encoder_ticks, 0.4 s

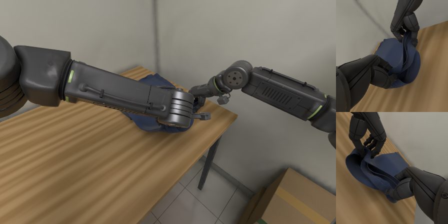R joints 77 60 -72 103 91 -56 -8, 546 -202 901, 5 7 -100, 66 74 9, 3, tips 15 32 104, 18 49 107, 5 48 107, -12 41 103, -23 40 92. L joints 116 0 -113 102 68 -71 109, 483 -100 902, 8 0 -100, -100 1 -8, 0, tips 17 -40 100, 17 -54 106, 4 -50 106, -11 -44 103, -24 -44 92. Torso joints 606. Base. Head -12 42. Camera 136 -20 1283, 73 -15 -67, -21 -98 0
2921,2735,1228,3224,3079,1411,1957,3,15,32,104,18,49,107,5,48,107,-12,41,103,-23,40,92,3368,2044,759,3213,2825,1235,3292,0,17,-40,100,17,-54,106,4,-50,106,-11,-44,103,-24,-44,92,606,0,0,2048,1912,2525

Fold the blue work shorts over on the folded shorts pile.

2978,2659,1248,3145,3090,1359,1959,0,19,71,79,16,22,93,4,32,99,-11,38,102,-23,40,92,3421,2092,761,3196,2856,1259,3216,0,18,-65,84,16,-25,93,4,-36,99,-10,-42,103,-24,-44,92,605,0,0,2048,1912,2525
